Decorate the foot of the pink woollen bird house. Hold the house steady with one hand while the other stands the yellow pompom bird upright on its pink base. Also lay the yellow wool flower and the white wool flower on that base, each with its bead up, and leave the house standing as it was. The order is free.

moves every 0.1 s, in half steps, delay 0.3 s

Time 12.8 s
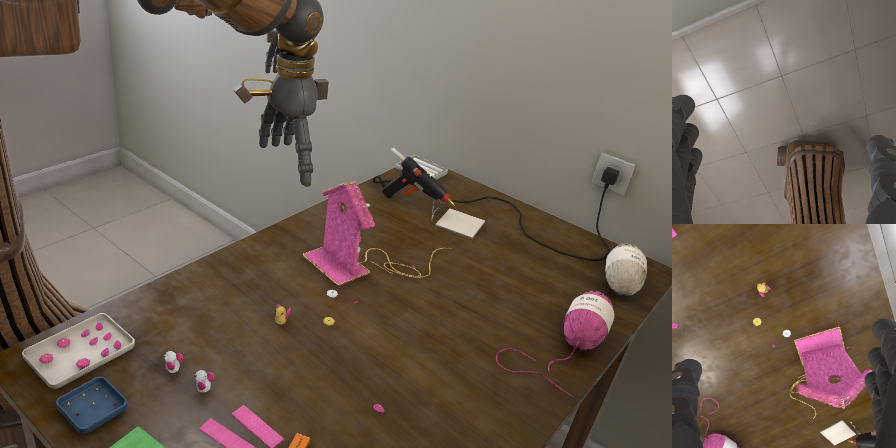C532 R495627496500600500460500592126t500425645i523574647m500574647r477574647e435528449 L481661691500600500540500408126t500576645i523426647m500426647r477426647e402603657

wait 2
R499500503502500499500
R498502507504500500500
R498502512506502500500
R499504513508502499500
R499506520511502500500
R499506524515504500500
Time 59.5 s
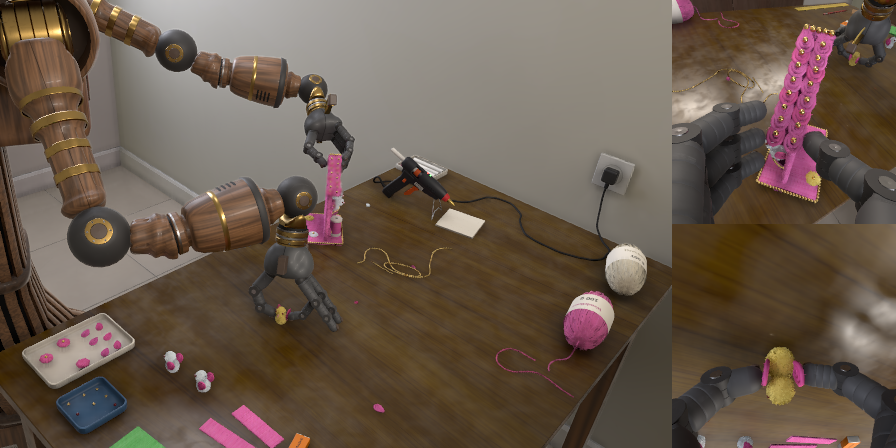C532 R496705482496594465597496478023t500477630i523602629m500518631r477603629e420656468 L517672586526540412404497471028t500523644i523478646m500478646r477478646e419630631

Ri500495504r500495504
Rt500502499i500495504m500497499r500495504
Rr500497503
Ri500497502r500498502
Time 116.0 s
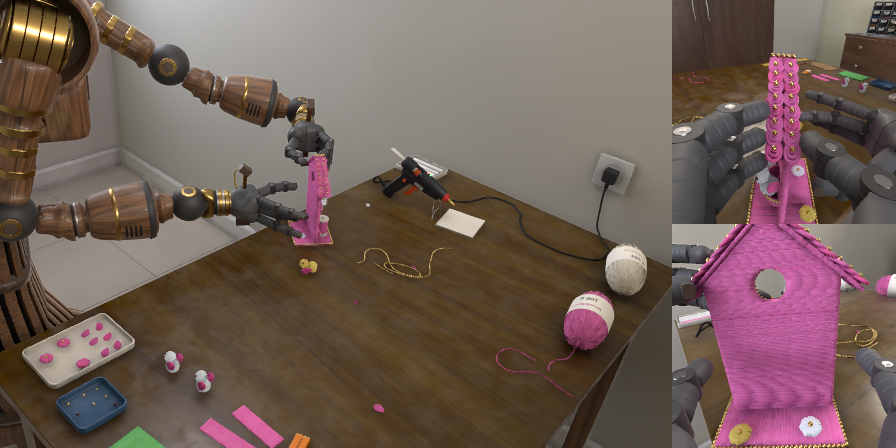C532 R497686559597502522522500403110t500435645i523602629m500563647r477603629e362679513 L505671581517510402401502483024t500521645i523480646m500479647r477480646e414639631

R500500472496506517500t500506500m500488500
R502500471497506519500t500507500m500488500
R503500471497508520500t500508500m500488500 Lt500499500
R503500471497508519500t500509500m500488500 Lt500499500
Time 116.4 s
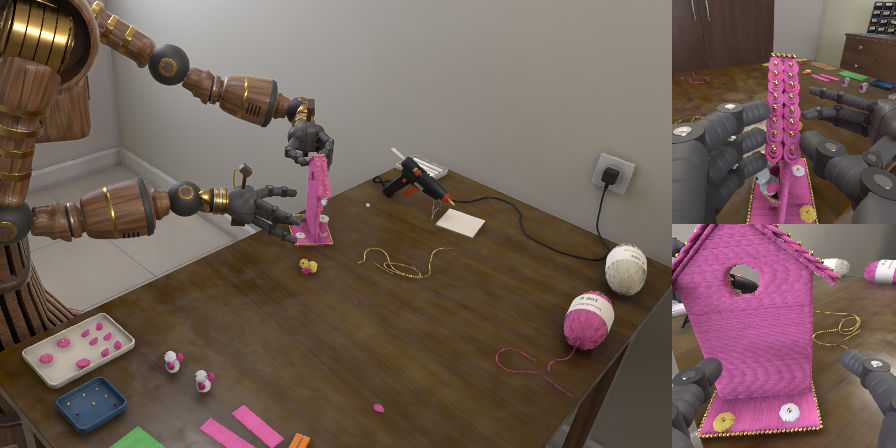C532 R496686554598512518518500402089t500442645i523602629m500550647r477603629e361679509 L505671581517510402401502483024t500521645i523480646m500479647r477480646e414639631

R503500471497508519500t500509500m500489500 Lt500500501
R503502471497508519500t500509500m500495500 Lt500501500
R503502471497508519500t500509500m500496500
R503502471497508519500t500509500 Lm500501500
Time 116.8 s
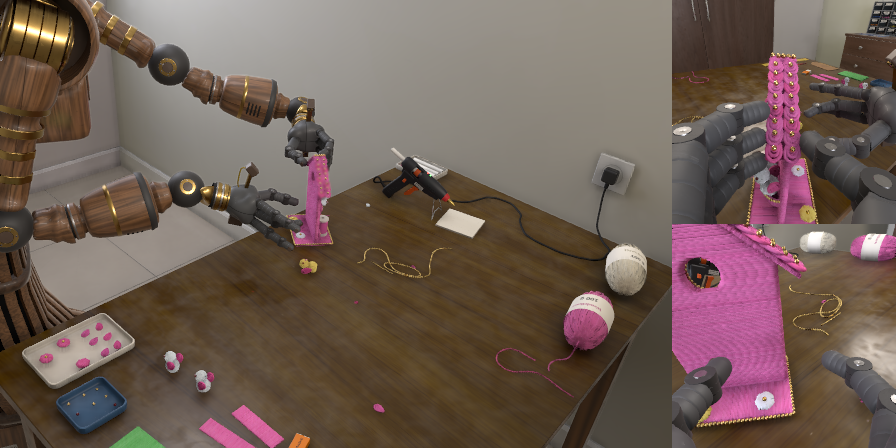C532 R497687547596526513513500401067t500451645i523602629m500535647r477603629e364678503 L505671581517510402401502483024t500521645i523480646m500479647r477480646e414639631

R505504470497508519500t500511500 Lt500499500
R506504472497508519500t500502499m500495499
R506504472497508519500t500509498i500496503m500484496r500496503
R506506472497508519500t500505500i500501500m500500501r500501500
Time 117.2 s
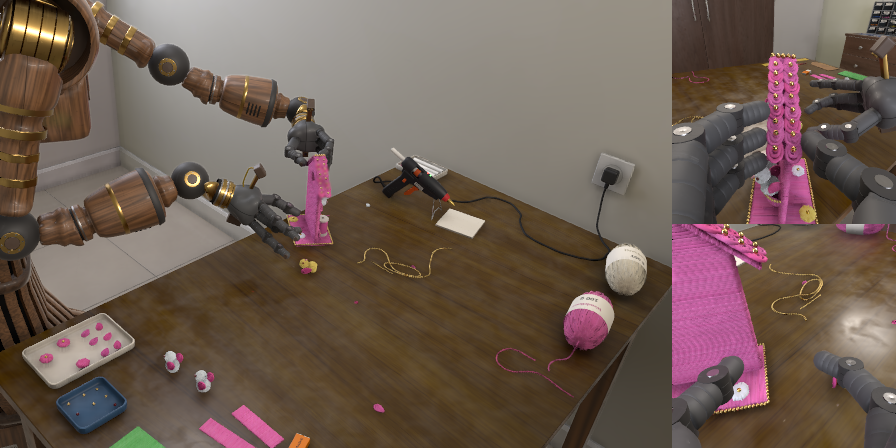C532 R498688541592540507508499400052t500460645i523602629m500531647r477603629e369678497 L505671581517510402401502483025t500522645i523480646m500479647r477480646e414639631

R507508474497508519500t500509499i500499501m500492499r500498501
R506510476497508520500t500502501i500502498m500508502r500502498
R506510476497508519500
R506510478498506518500r500502499
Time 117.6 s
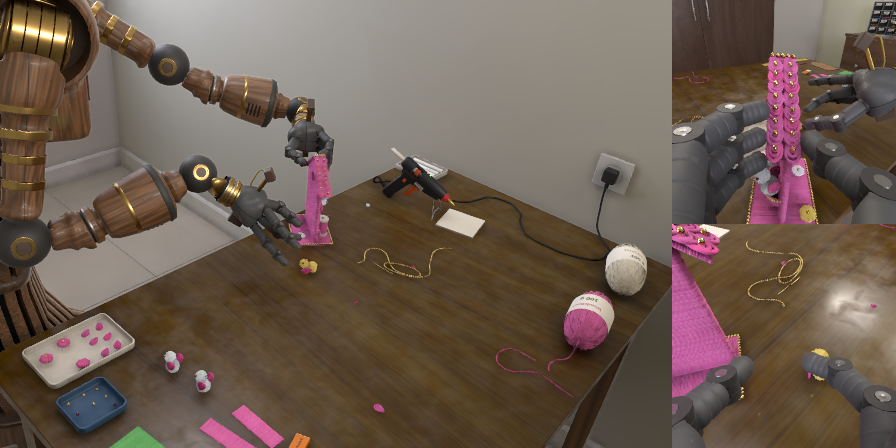C532 R499689534586552501502498400038t500468645i523601630m500523646r477601630e377677490 L505671581517510402401502483025t500521645i523480646m500479647r477480646e414639631

R507508480498506516500t500499500m500503500
R506508483497506514500
R505508485498504512500
R504506488497504510500
